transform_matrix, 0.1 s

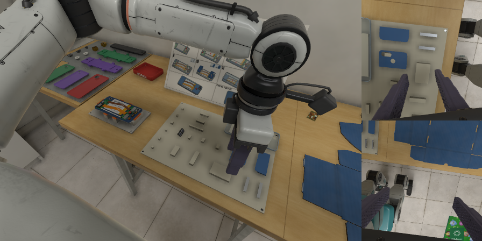R 279 -305 1199, 0 0 -100, 0 -100 0, 128. L 394 35 934, 0 1 -100, -97 -25 0, 53. Base. Head 28 46. Camera 141 38 1286, 61 33 -72, 47 -88 0
right matrix: 1.000 0.000 0.000 0.279 0.000 -1.000 -0.001 -0.305 0.000 0.001 -1.000 1.199; gripper: 0.128
left matrix: 0.250 -0.968 -0.002 0.394 -0.968 -0.250 0.008 0.035 -0.008 0.000 -1.000 0.934; gripper: 0.053
base: 0.000 0.000 0.000
head: 0.489 0.801

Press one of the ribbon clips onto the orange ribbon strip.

right matrix: 1.000 0.000 0.000 0.279 0.000 -1.000 0.000 -0.304 0.000 0.000 -1.000 1.199
left matrix: 0.096 -0.995 0.002 0.389 -0.995 -0.096 0.000 -0.002 0.000 -0.002 -1.000 0.919
